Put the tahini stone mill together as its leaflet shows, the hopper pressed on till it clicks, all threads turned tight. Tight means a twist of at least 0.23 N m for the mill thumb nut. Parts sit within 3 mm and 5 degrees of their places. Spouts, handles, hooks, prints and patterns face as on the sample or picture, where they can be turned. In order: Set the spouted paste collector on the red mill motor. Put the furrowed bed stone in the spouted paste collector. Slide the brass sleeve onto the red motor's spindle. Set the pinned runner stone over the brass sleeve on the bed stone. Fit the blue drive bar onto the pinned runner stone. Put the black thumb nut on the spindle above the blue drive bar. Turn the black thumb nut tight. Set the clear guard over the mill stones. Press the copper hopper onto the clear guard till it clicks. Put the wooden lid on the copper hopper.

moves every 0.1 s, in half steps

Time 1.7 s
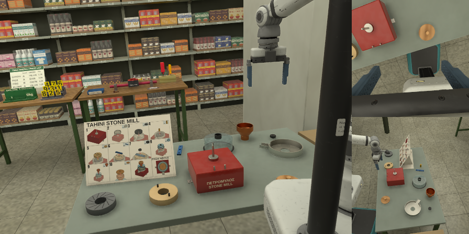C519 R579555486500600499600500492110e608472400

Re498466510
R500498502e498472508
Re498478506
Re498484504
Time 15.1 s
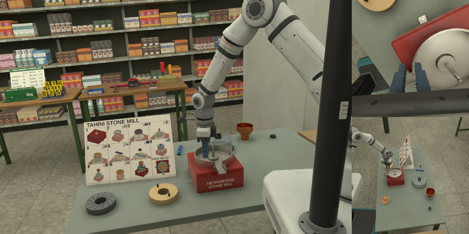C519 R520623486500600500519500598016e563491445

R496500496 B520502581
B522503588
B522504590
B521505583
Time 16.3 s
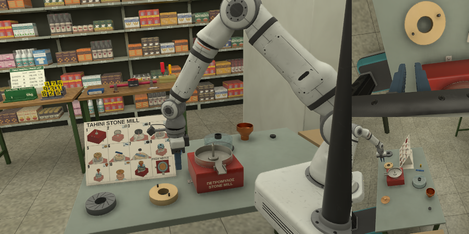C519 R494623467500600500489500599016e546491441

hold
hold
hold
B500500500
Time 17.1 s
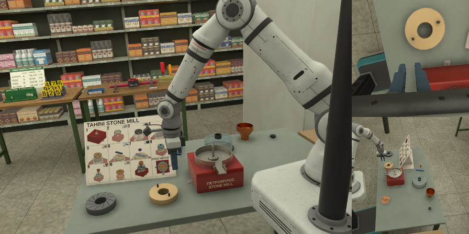C519 R489623468500600500485500599016e543491443

B541501551
R498500498 B544502558
B544502559
B539502556
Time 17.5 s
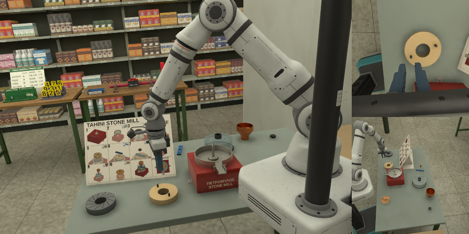C519 R475623467500600500472500596016e532491450

B531503545
B521505530
R502500500 B510506510
hold
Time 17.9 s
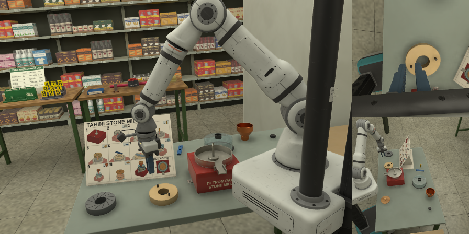C519 R469623465500600500464500593016e526491452

hold
R502498498
hold
hold
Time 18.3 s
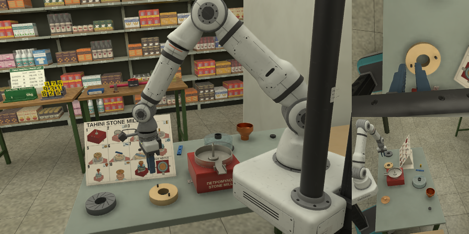C519 R470623464500600500465500593016e526491452

hold
hold
hold
R488490500500500500538 B500500500
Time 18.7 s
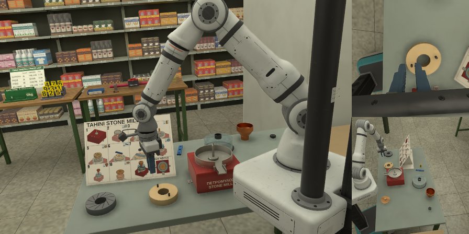C519 R470623464500600500465500594016e527491452

R472484497
R446500495
R422524494
R408542496
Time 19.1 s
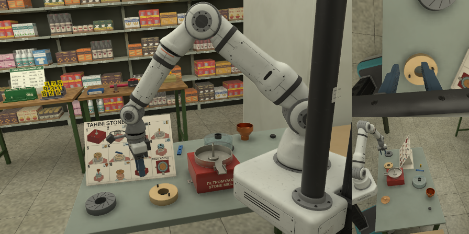C519 R457624463500600500465500594044e521496451

R404544492
R404544492
R404546494
R406548494
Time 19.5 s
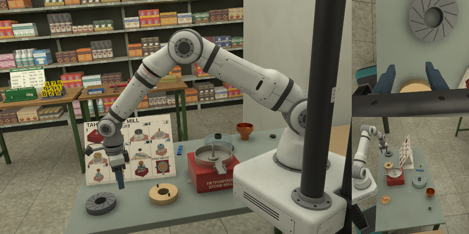C519 R439633462501600500465500594054e508512451

R408548492
R414548492
R426548495
R452544497
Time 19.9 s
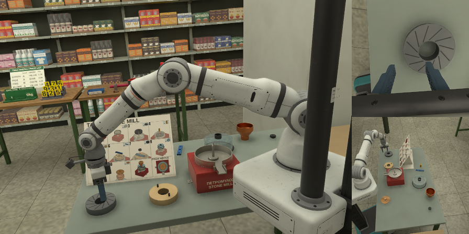C519 R420644460501600500465500594054e498532450

R476538500
R492520500500500500500
R498506500
hold
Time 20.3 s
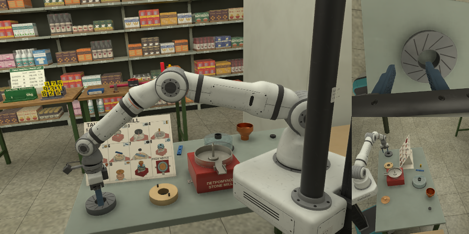C519 R418648460501600500465500594054e496539450

hold
R500514500
R500528500498500502500
R500536500
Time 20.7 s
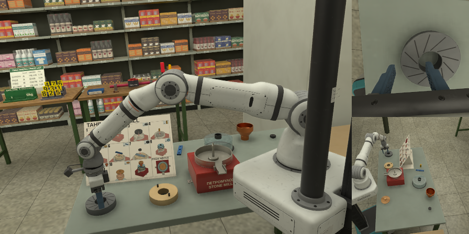C519 R419652460500600499465501594054e496541450

R500534500
R500532500
R500524500
R500512500
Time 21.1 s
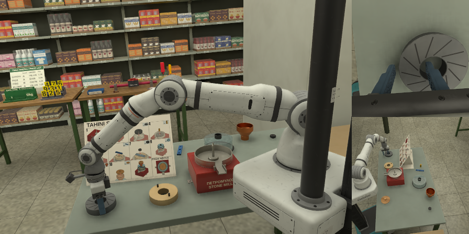C519 R419658460500600499465501594054e495546451

hold
hold
R500500500500500500460
R500500500500500500460
R500500500500500500460
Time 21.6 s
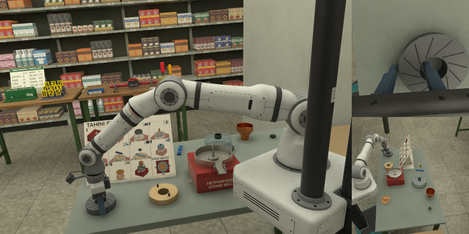C519 R418658460500600499465501594043e494546451

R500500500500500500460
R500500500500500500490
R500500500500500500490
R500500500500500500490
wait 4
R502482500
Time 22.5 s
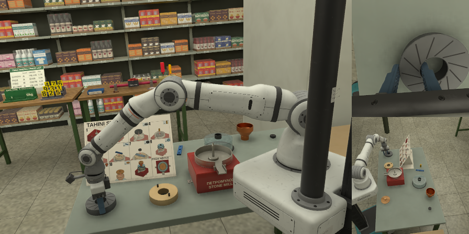C519 R418658460500600499465501594037e494546451

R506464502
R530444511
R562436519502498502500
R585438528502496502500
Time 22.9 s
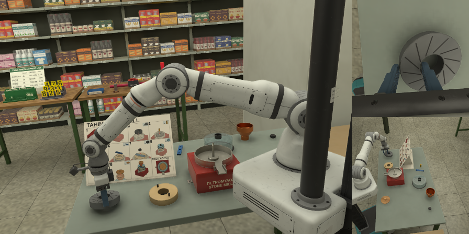C519 R425649462500600499464501593040e498533452

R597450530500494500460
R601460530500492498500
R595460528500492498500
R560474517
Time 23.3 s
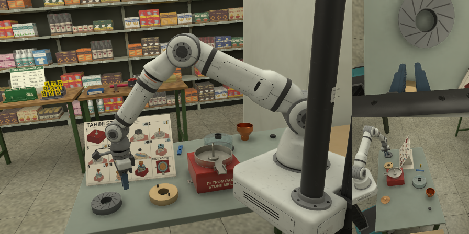C519 R445639468499600499459500591010e508513455

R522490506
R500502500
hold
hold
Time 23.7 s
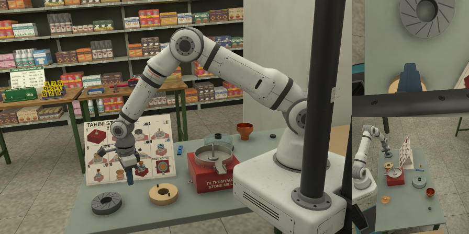C519 R447638469500600499459501591000e510511456

R484506494500500500540
R466514485500500500540
R446524477500500500540
R433530473500500500540
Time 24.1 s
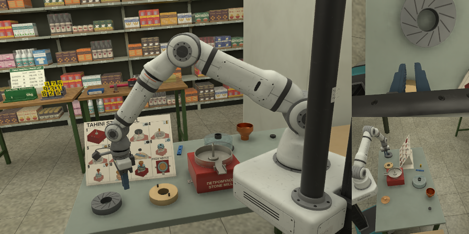C519 R441641467500600499459501591019e506516454

R427532471500500498534
R433530473
R446524479
R462516485
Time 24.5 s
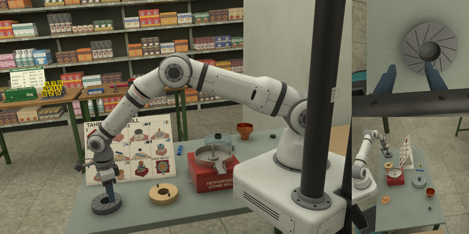C519 R427647461501600499459501591053e499530451

R482508492
R494502498
hold
hold
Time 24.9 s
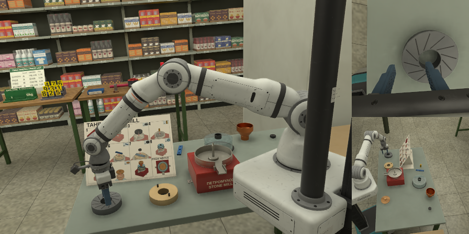C519 R425648460501600499459501591053e498533451

R500514502
R500526502502500502500
R500534502
R498532500
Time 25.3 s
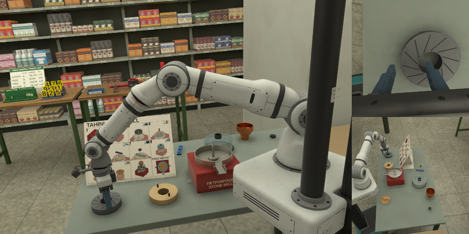C519 R425653460500600500459500591053e497535451

R500530500
R500526500
R500514500
hold
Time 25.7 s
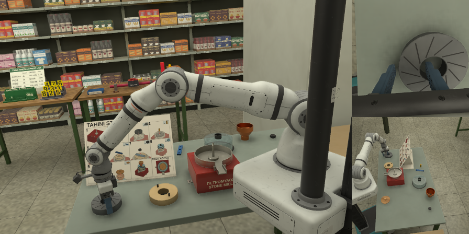C519 R425658460500600500459500591053e496539451

hold
R500498500500500500460
R500500500500500500460
R500500500500500500460
R502500500500500500460
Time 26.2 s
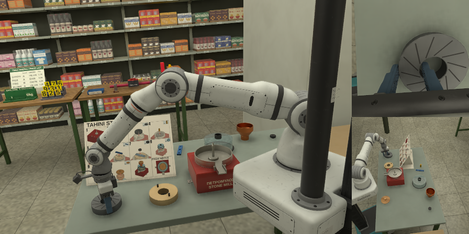C519 R425658460500600500459500591038e496540451

R500498500500500500460
hold
hold
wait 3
R502482500
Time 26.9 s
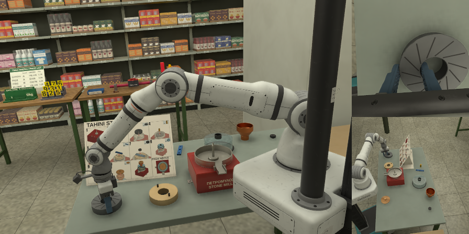C519 R425658460500600500459500591037e496540451

R506464502
R526446511
R556438519502498502500
R580438526502496502500
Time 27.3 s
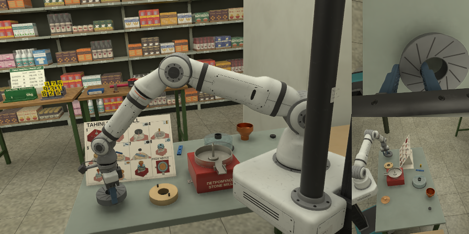C519 R432648463500600500458500591037e500529452

R591442530502494500500
R595448530502494500500
R595450530502492500500
R597452530502492500500
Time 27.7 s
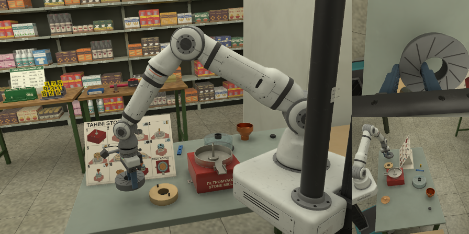C519 R452638470499600500453500588037e510510456

R597452532502492498500
R597452532502492498500
R595452532500492500500
R597452532500494500500
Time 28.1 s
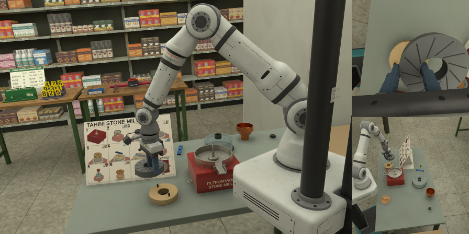C519 R472629476499600499449500586037e523496459

R597452532502494500500
R597454532502492500500
R597454530502492500500
R597454532502492500500
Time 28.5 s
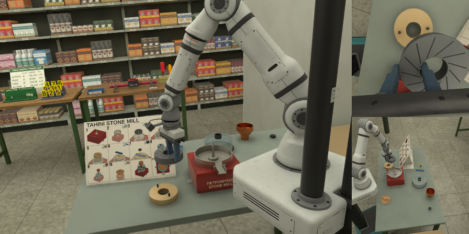C519 R493620483499600500444500583037e538484461

R597454532502492500500
R597456532502492500500
R597456532502492500500
R599458532502492500500
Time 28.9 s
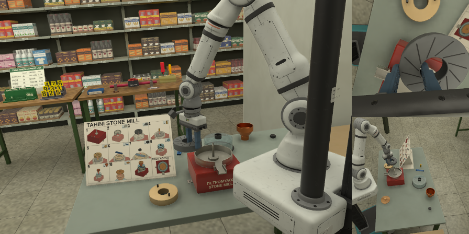C519 R513611490499600500440500580037e555475461

R599460534502494500500
R601464534502494500500
R597474534502494498500
R576508525500494498500
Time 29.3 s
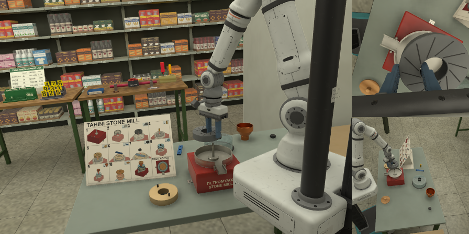C519 R533606496500600500436500577037e570470459

R548540517
R522552510502498500500
R508542506
R502522500
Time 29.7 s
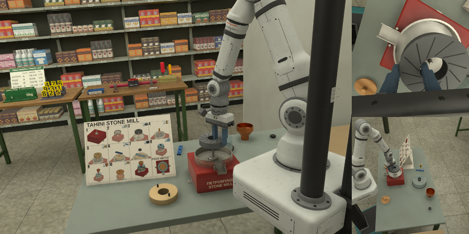C519 R538616498500600500435500576037e566473466

hold
hold
hold
R500496500
hold
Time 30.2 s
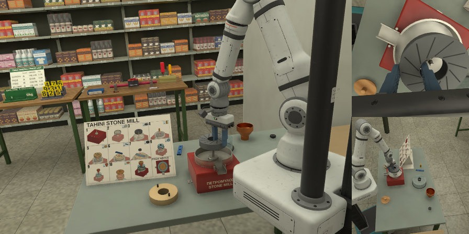C519 R538616498500600500435500576037e565473467

R500504502
R498518502
R498534502
R498542502
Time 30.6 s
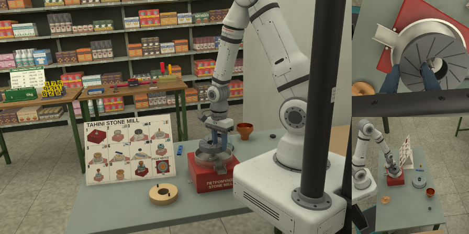C519 R538622498500600500435500576037e562476471

R500540500
R502534500
R502522498
R500508500
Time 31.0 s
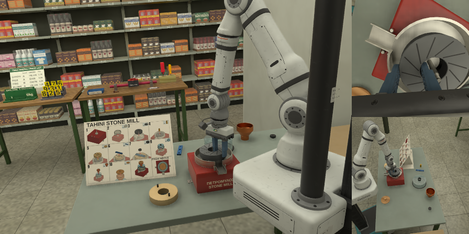C519 R538628498500600500435500576037e557481478

hold
hold
hold
R500498500
R500504500
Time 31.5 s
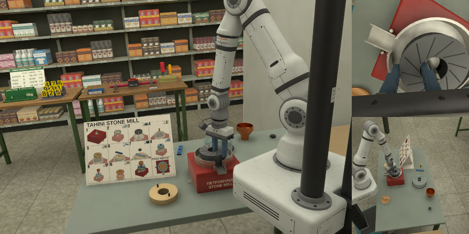C519 R538629498500600500435500576037e556481478

R500508500
R500508500
R502508498
R502508498
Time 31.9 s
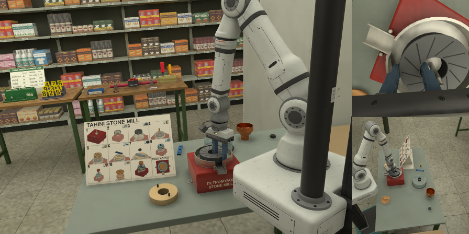C519 R538632498500600500435500576037e555483480

R500508500
R500506502
R500504500
hold
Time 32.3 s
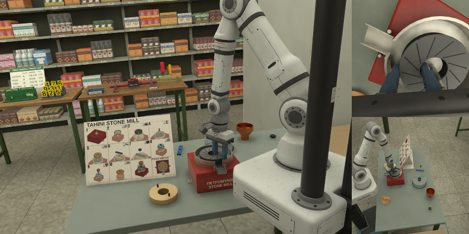C519 R538633498500600500435500576037e553484481

hold
R500502500500500500510
R500496500500500500506
R500478502
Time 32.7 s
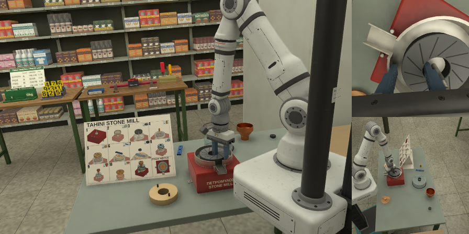C519 R538633498500600500435500576043e553484481

R496456508
R498440504
R498430504502500502497
R500430502
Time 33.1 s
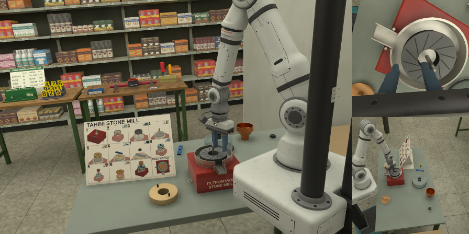C519 R538620499499600500435500576040e561477473

R500430504
R494432522
R487442546
R479474574
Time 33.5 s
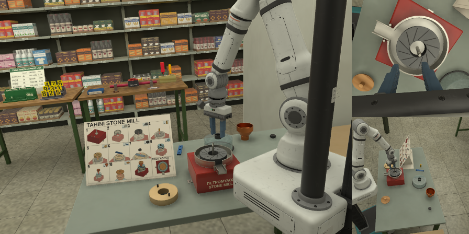C519 R536607505499600500435499576040e570471464

R472508593
R470530603
R470536603
R468538599
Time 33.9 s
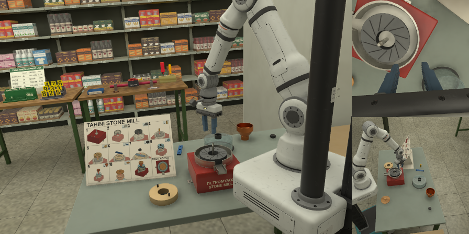C519 R530613526499600499435500576040e563478478

R464540597
R458540595
R452540591
R444540587
